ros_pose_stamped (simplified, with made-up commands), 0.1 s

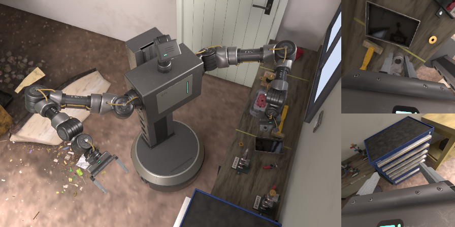R 353 -467 334, 83 20 -53, 20 -98 -6, 110. L 474 355 103, 1 0 -100, -65 -76 0, 28. Base. Camera 891 -504 1560, -46 29 -84, 57 82 -4
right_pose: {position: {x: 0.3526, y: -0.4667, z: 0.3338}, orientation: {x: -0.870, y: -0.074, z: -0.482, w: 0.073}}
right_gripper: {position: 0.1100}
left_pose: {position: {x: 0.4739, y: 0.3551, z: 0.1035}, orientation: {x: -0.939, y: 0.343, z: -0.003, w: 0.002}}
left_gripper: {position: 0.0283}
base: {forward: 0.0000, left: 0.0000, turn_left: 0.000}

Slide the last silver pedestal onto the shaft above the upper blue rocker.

right_pose: {position: {x: 0.3524, y: -0.4669, z: 0.3337}, orientation: {x: -0.870, y: -0.074, z: -0.482, w: 0.073}}
left_pose: {position: {x: 0.4794, y: 0.3406, z: 0.1184}, orientation: {x: -0.906, y: 0.424, z: 0.004, w: 0.001}}
left_gripper: {position: 0.0223}
base: {forward: 0.0001, left: 0.0000, turn_left: 0.000}
